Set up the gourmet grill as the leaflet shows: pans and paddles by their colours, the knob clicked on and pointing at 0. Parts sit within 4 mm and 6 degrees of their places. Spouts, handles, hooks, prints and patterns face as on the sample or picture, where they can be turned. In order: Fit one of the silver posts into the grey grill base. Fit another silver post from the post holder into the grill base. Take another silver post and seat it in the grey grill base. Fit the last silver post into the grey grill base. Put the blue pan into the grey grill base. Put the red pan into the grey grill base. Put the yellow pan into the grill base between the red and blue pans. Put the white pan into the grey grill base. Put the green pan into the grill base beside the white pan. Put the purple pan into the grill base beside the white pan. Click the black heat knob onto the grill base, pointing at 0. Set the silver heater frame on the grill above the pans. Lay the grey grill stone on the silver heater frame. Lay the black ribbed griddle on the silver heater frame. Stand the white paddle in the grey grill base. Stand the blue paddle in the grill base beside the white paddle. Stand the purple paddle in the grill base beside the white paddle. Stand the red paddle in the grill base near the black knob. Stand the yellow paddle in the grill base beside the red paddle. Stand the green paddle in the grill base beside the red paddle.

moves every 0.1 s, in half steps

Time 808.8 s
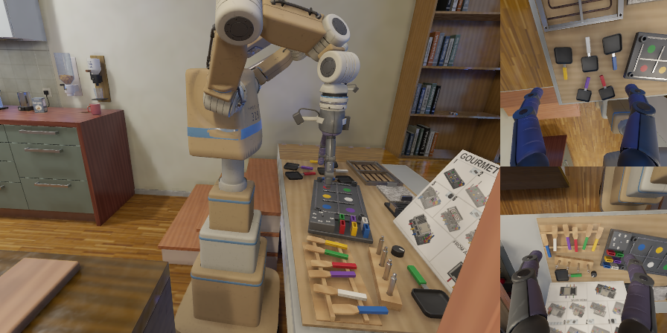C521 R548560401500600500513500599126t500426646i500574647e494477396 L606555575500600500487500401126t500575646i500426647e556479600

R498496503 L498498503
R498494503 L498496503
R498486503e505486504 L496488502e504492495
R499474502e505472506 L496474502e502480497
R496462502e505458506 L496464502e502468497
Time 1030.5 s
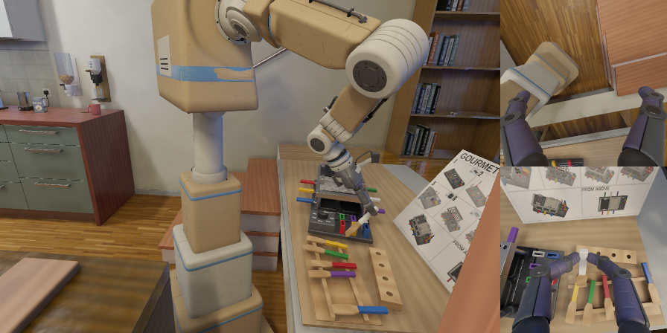C521 R585588406563577488480501402007t500487645i500511646e554498361 L444586572500600501526499596126t500590636i500410637e410480599

R522492567490504460500e573530625
R528488569488504459500e555536629
R521492568490504463500e526548612
R520494570492504461500
R519494567490504463500
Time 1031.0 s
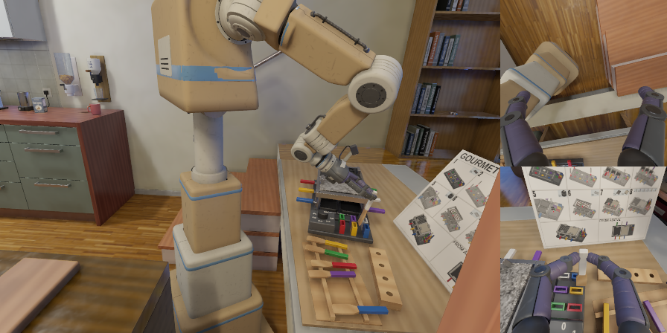C521 R592586425585549480477500403007t500487645i500511646e565508391 L444586572500600500526500596126t500590636i500410637e410480599

R521494566492504464500
R516494552493504472500
R511496536496502479500
R504500518
R502502504500500497500
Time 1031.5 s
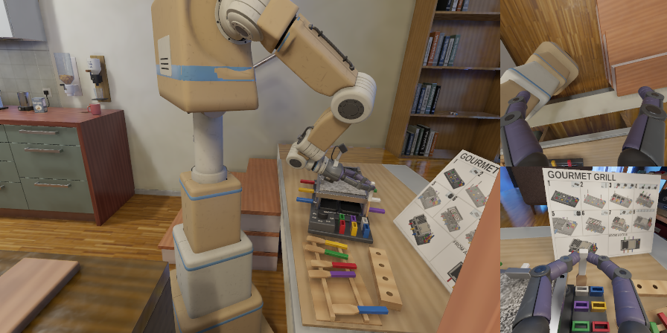C521 R596585435592531476475500403007t500487645i500511646e562517408 L444586573500600500526500596126t500590636i500410637e410479599

hold
hold
hold
R498498499
hold
hold
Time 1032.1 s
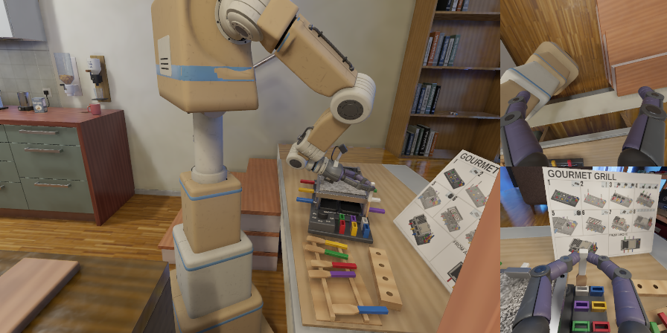C521 R596585436592531476475500403007t500487645i500511646e562518408 L444586573500600500526500596126t500590636i500410637e410479599

R497502498498504499500
R495508496497506500500
R495510496
R498510496
R500512497
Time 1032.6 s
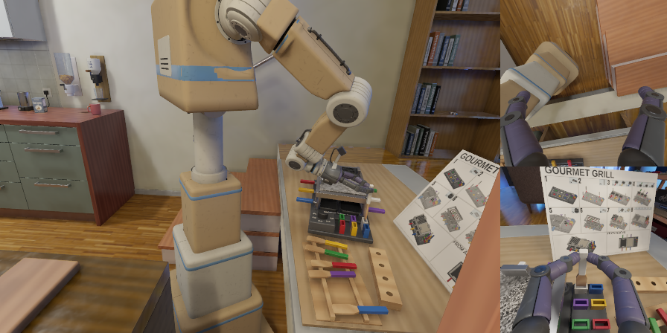C521 R595588435591531473472498404007t500487645i500511646e560520409 L444586573500600500526500596126t500590636i500410637e410479599

R500512497
R500506497
hold
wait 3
R500498497
R501498496
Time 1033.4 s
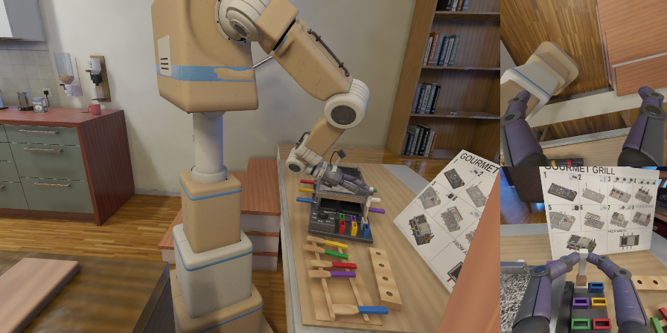C521 R595590435591531473472498404007t500487645i500511646e559521409 L444586573500600500526500596126t500590636i500410637e410479599

hold
hold
R500500497
R500510497
R497520498
R497524498
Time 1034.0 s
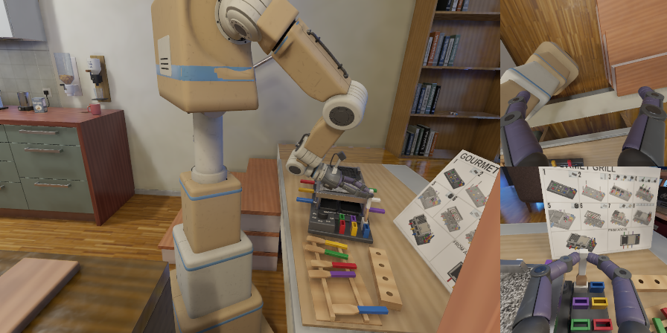C521 R595592435591531473472498404007t500487645i500511646e558522410 L444586573500600500526500596126t500590636i500410637e410479599

R500522497t500516493i500475487
R500518497t500505498i500491497
R500512497t500499500i500501500
R500506497t500497500i500503500
Rt500497500i500504500
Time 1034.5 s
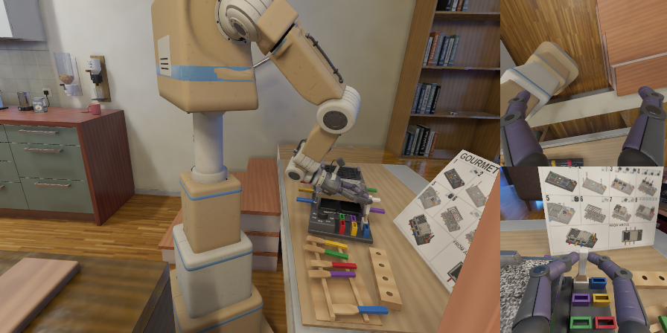C521 R595596435591531473472498404012t500485645i500513647e555525412 L444586573500600500526500596126t500590636i500410637e410479599

hold
Ri500503500
R497496498t500499500i500503500
R484488501
R473480500502500501500t500498501
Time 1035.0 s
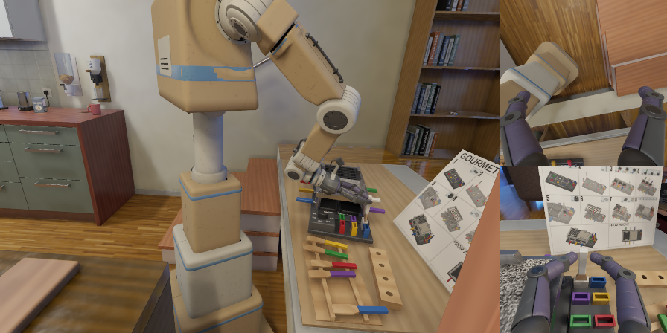C521 R594596435591531473472498404018t500482645i500518647e555525411 L444586573500600500526500596126t500590636i500410637e410480599

R466482482505498514500i500501500
R466488459508496526500
R472496441509494534500
R478504433510494537500
R483510430510494537500
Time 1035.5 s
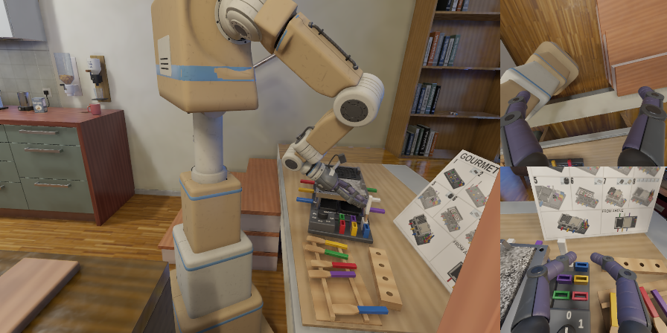C521 R586594425582553479476498403021t500481646i500518647e561516395 L444586572500600500526500596126t500590636i500410637e410480599

R485510431509494534500
R486512429508494536500
R487514430508494536500
R488512433508494536500e461460396
R487512430508494536500
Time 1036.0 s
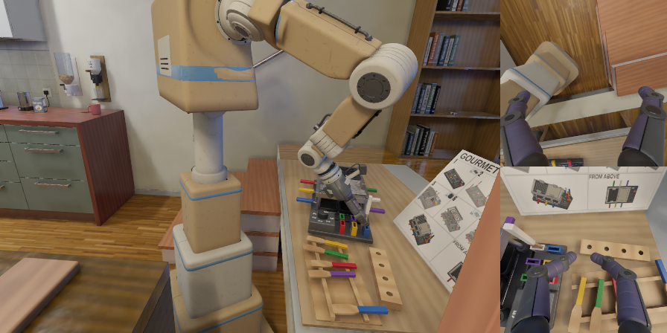C521 R582599408561578488482499402021t500481646i500518647e559504370 L444586572500600500526500596126t500590636i500410637e410479599

R489512429506494535500
R490512430507494538500
R488514433507494538500
R487514430506494539500
R486514432504492538500
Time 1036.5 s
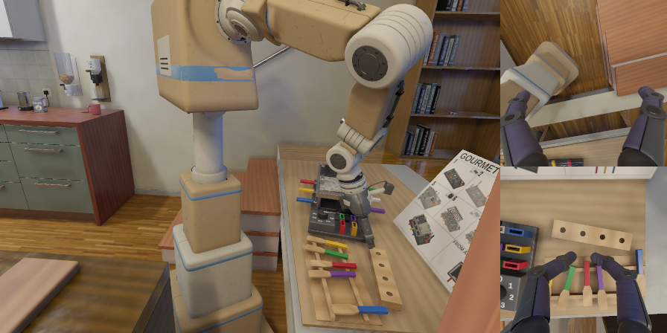C521 R579603390533594495488499401021t500481646i500519647e551493356 L444586572500600500526500596126t500590636i500410637e410479599

R486514432504494538500
R488514433504494538500
R489514432504494538500
R489514434504494538500
R487514435504494538500
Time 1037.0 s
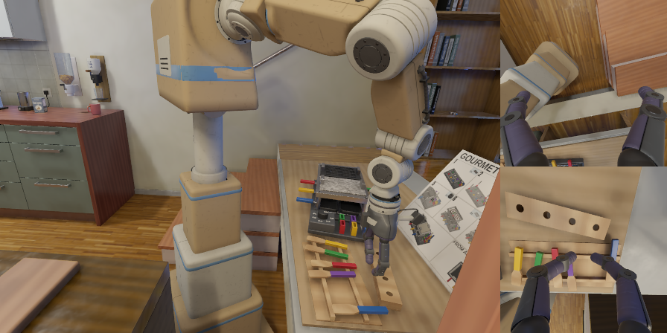C521 R575608372500600499494499400021t500481646i500519647e551491355 L444586572500600500526499596126t500590636i500410637e410479599

R487514435502494537500
R487514438501494536500
R490512447500494530500
R493508460499496524500
R495502476499498514500
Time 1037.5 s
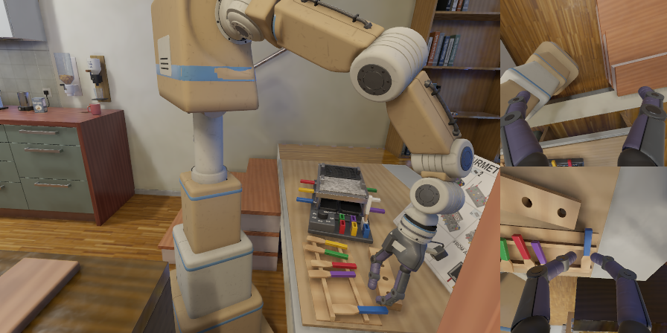C521 R572612357471596500500500400021t500481646i500519647e558501368 L444585572500600501526499596126t500590636i500410637e410479599

hold
hold
hold
hold
hold
R499498502
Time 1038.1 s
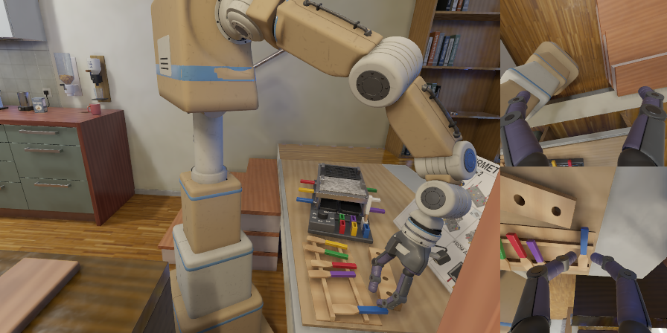C521 R572612356469595500500500400021t500481646i500519647e559502370 L444586572500600501526499596126t500590636i500410637e410479599

hold
hold
hold
R497510500
R496522499501500498500
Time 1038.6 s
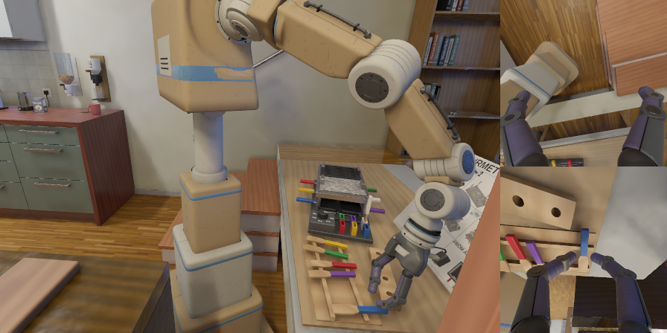C521 R572613357469595500500500400021t500481646i500519647e559503370 L444586572500600501526499596126t500590636i500410637e410479599

R497532500
R498534499
R498530499
R498518499t500506500i500495500
R497510500
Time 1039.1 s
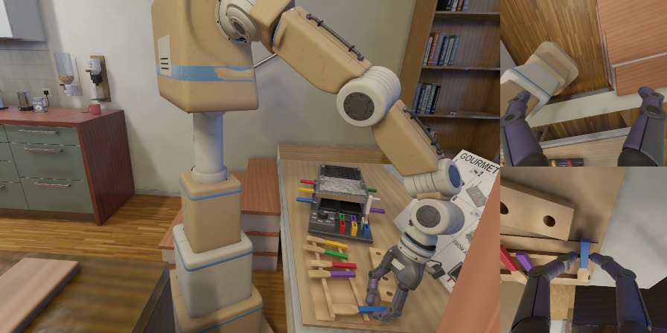C521 R572621357469595500500500400016t500484646i500517647e557513378 L444586572500600501526499596126t500590636i500410637e410479599

Rt500506500i500495500
Rt500504500i500495500
R498498499t500505498i500492497
Rt500513493i500480490
Rt500519489i500472484
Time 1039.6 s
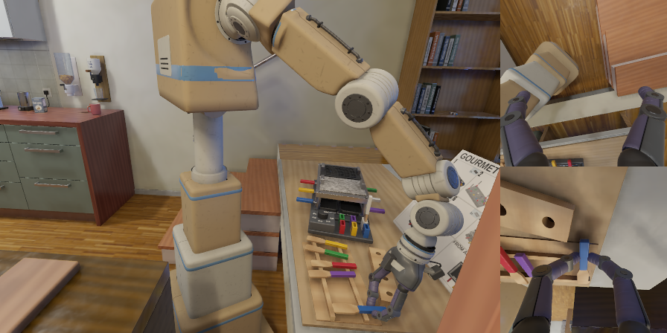C521 R572621357470595500500500400008t500488646i500513646e556514378 L444586572500600501526499596126t500590636i500410637e410479599

Rt500517491i500476487
Rt500518491i500473486e503490492
Rt500520490i500471483
R497492500i500470483
R498476499500502497500
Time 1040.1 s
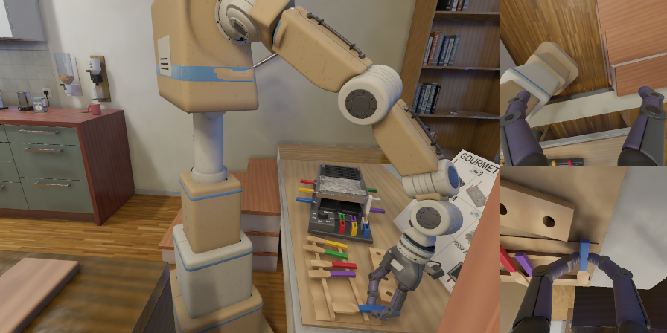C521 R572621357470595500500500400007t500488645i500512646e557512377 L444586572500600501526499596126t500590636i500410637e410480599

R497456498499502494500
R496434499499502484500
R494418501499504474500
R493406502500506467500
R492400504502506464500
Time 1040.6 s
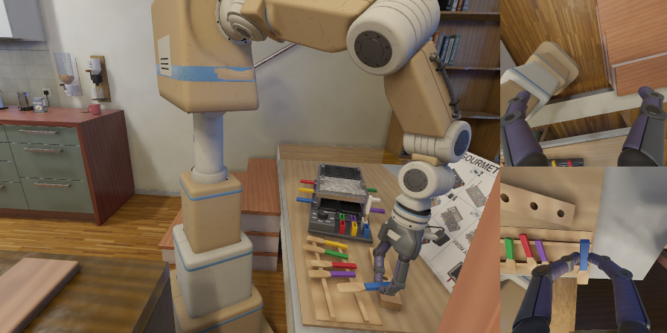C521 R572602356490600499496499400007t500488645i500512646e550489353 L444585572500600501526499596126t500590636i500410637e410479599

R494396508500506463500
R496394512499506462500
R500402527499506462500
R505410546499506462500
R512432567498504463500
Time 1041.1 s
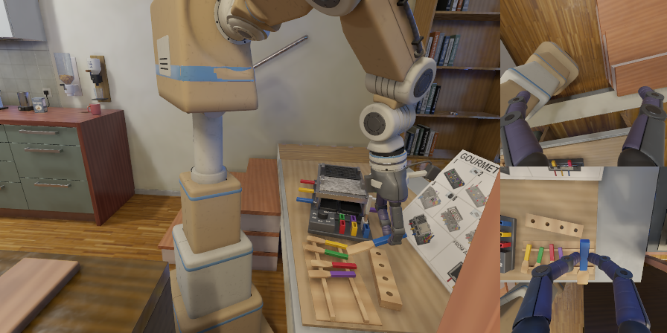C521 R574576363525597497490500400007t500488645i500512646e527472338 L444586572500600501526499596126t500590636i500410637e410480599

R521450586496506462500
R525474596496506462500
R527490598496506462500
R527498598496506462500
R525498596496506462500
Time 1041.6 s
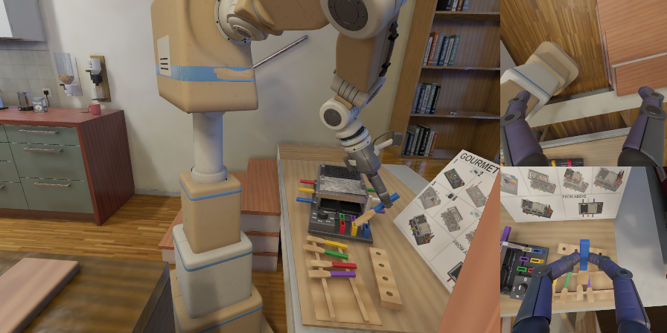C521 R582572388556582492484500401007t500488645i500512646e537478343 L444586572500600501526499596126t500590636i500410637e410480599

R511506586498506473500e587552561
R501506558499504484500e588520566
R512492521495500486500e573482560
R515488506495500486500e546486545
R507496508496502489500e522510527
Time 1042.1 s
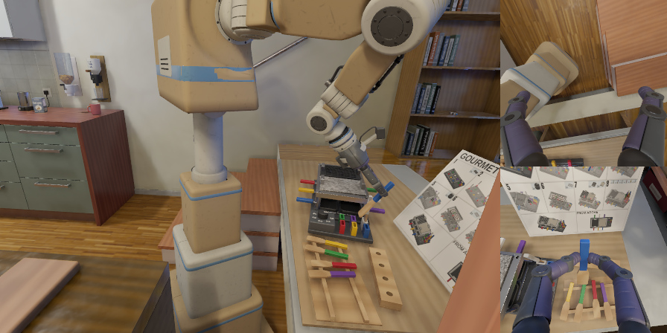C521 R585571399568573489482501402007t500488645i500512646e556482357 L444586572500600500526500596126t500590636i500410637e410480599

R501500516498502493500e514520518
R501500518498502493500e513522520
R504500521499500492500e515520524
R504500521499500492500
R511502538496502485500
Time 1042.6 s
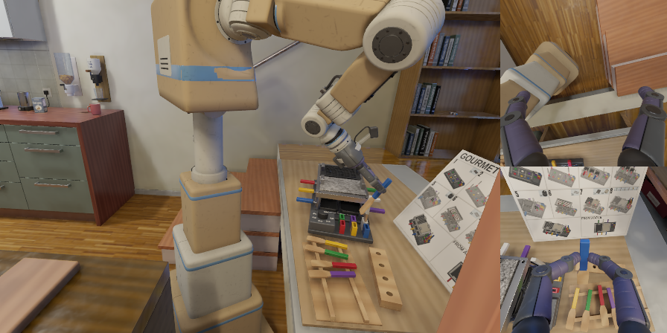C521 R587571405573567486481500402007t500488645i500512646e559487363 L444586572500600500526500596126t500590636i500410637e410479599

R518508566493504472500e533572580
R522524584492506464500
R522544587493506462500
R517558570492506464500
R509564544494506468500
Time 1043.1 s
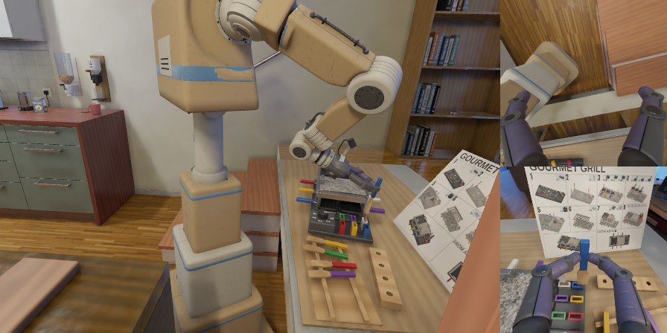C521 R593581424588541477475500403007t500488645i500512646e565509391 L444586573500600500526500596126t500590636i500410637e410480599

R502558521495504476500
R500542507496502485500
R498524499499500492500
R500512497
hold
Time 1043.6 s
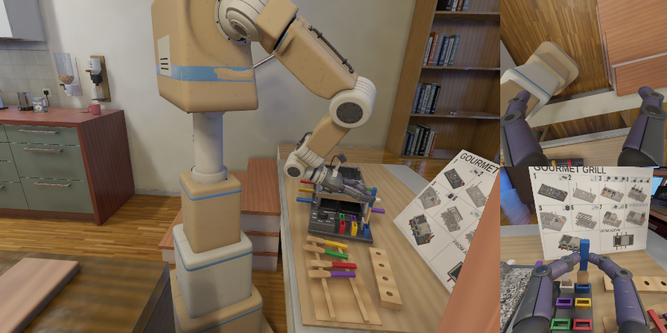C521 R593590426592530476474501403007t500488645i500512646e560519404 L444586572500600500526500596126t500590636i500410637e410480599

hold
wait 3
R499498494
hold
hold
hold
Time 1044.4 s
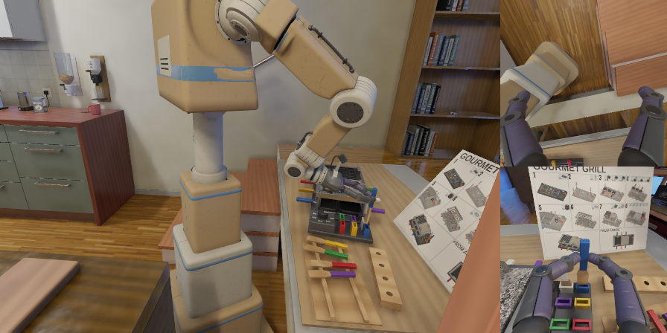C521 R593590426592531476474501403007t500488645i500512646e560519403 L444586573500600500526500596126t500590636i500410637e410480599

R498504496496502495500
R498510496494502491500
R498512496498502493500
R498510496
R500512497
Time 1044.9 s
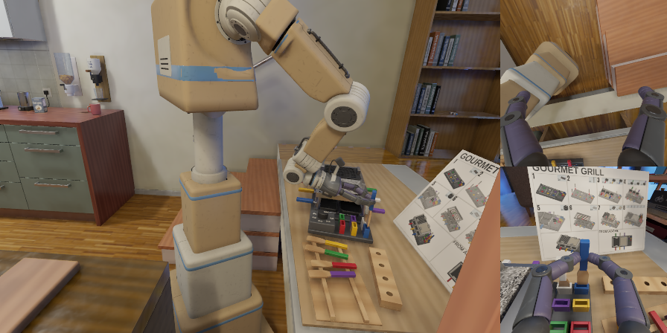C521 R593592426593526474473500404007t500488645i500512646e558522406 L444586573500600500526500596126t500590636i500410637e410480599

R498512499500500500500
hold
hold
R500500497
hold
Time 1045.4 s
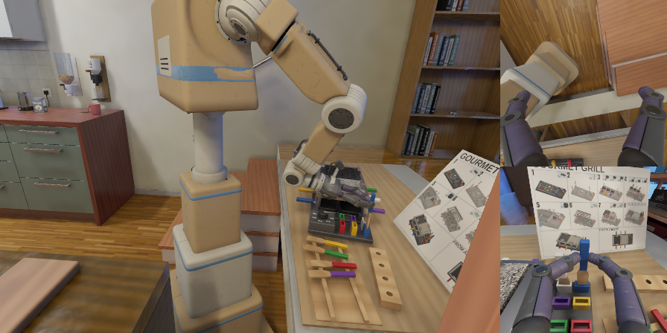C521 R593594426593526474473499404007t500488645i500512646e557523407 L444586573500600500526500596126t500590636i500410637e410480599

hold
R500508497
R498520499
R498526499
R497524498t500515493i500476488
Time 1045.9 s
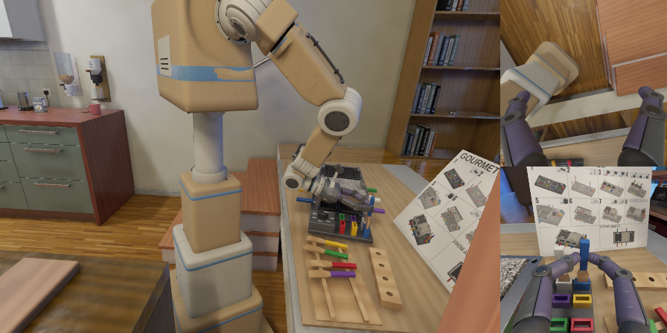C521 R593598426593526474473499404007t500488645i500512646e555526408 L444586573500600500526500596126t500590636i500410637e410480599

R498516496t500505498i500491497
R500512497t500499500i500501500
R500506497t500497500i500503500
Rt500496500i500504500
hold
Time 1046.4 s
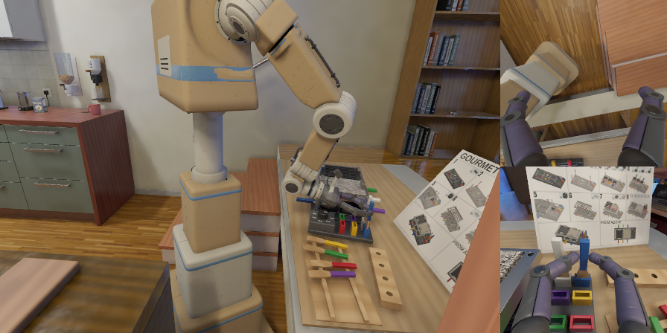C521 R593601426593526474473499404014t500485646i500515646e553527410 L444586573500600500526500596126t500590636i500410637e410480599

hold
R486488502t500498500
R472482504500500503500i500501500
R468482496505498514500i500501500
R469488484508494526500t500499500i500501500
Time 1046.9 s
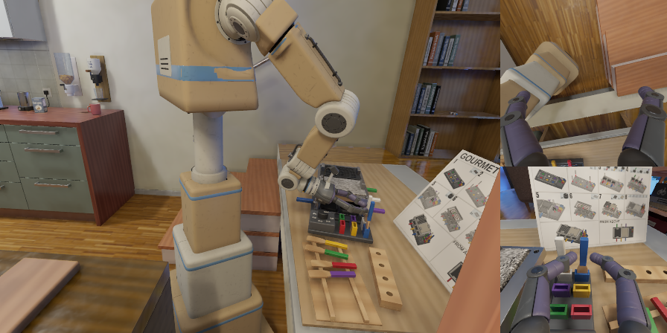C521 R588599426592530475473499404019t500482646i500518646e555526407 L444586573500600500526500596126t500590636i500410637e410480599

R473494472509494534500
R476500465510494537500
R479502464508494536500
R482504464508494536500
R484504465508494536500
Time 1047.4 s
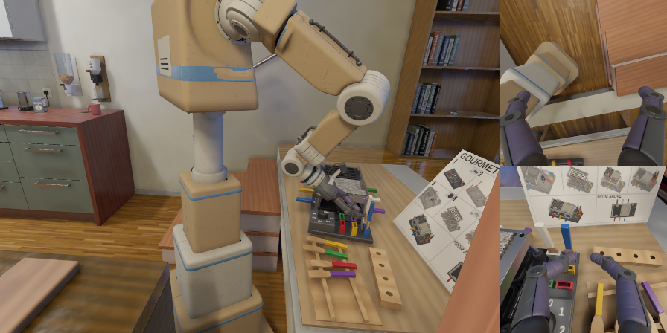C521 R582599419578560483479499402020t500481646i500518646e562514391 L444586572500600500526500596126t500590636i500410637e410480599

R483506462508494536500
R483506462507494538500e493456422
R485508464507494538500
R488508463507494538500
R489508462507494538500
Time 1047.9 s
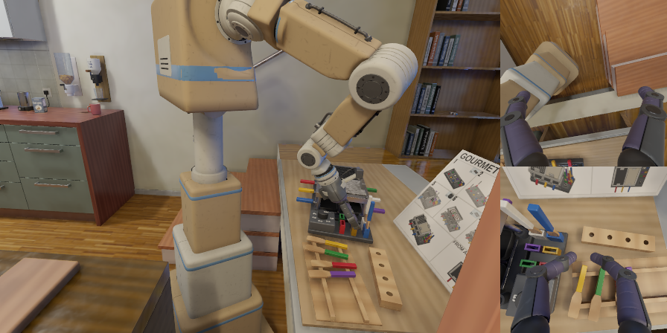C521 R578602410554583491485499401020t500481646i500518646e559504372 L444586572500600500526500596126t500590636i500410637e410479599

R487508460507494538500
R486508462506494539500
R486508465506494539500
R488508463506496539500
R486510462504494538500
